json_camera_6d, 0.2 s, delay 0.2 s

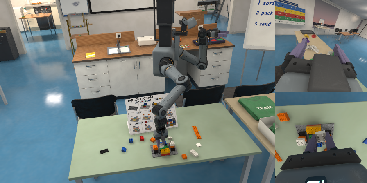R 168 383 1625, 6 87 49, -96 18 -20, 30. L 782 -507 1982, 90 15 -40, -42 45 -79, 94. Base. Camera 2014, -6 -87 -50
{"right": {"position": [0.168, 0.383, 1.625], "rotation": [0.259, 0.458, -0.850, -0.964, 0.176, -0.199], "gripper": 0.030}, "left": {"position": [0.782, -0.507, 1.982], "rotation": [-0.065, -0.881, -0.468, -0.425, 0.449, -0.786], "gripper": 0.094}, "base": [0.000, 0.000, 0.000]}

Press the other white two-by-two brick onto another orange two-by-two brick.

{"right": {"position": [0.133, 0.382, 1.671], "rotation": [0.127, 0.483, -0.866, -0.990, 0.114, -0.082], "gripper": 0.000}, "left": {"position": [0.782, -0.507, 1.983], "rotation": [-0.064, -0.881, -0.469, -0.425, 0.449, -0.786], "gripper": 0.094}, "base": [0.000, 0.000, 0.000]}
